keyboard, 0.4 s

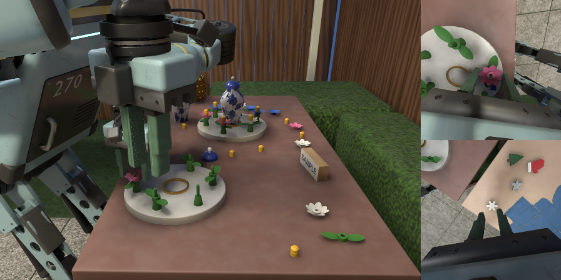R -72 179 353, 0 100 0, 79 0 -62, 27. L -177 393 703, 0 100 0, -93 0 36, 49. Base. Camera 461, 0 40 92, 100 1 0

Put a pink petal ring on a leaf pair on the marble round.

L> r2 z15
